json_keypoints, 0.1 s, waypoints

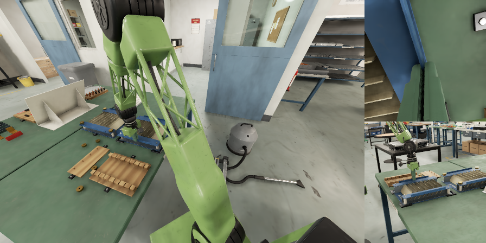R 653 179 48, 0 0 -100, -71 70 0, 2. Base. Camera 18 156 628, 72 -35 -60, -44 -90 0
{"arm": {"points": [653.1, 178.8, 168.2, 660.5, 170.7, 48.2, 644.6, 186.5, 48.2]}, "base": [0.0, 0.0, 0.000]}

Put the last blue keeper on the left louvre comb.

{"arm": {"points": [653.0, 179.1, 165.7, 659.9, 171.6, 45.8, 645.6, 185.6, 45.7]}, "base": [-0.4, 0.4, 0.000]}
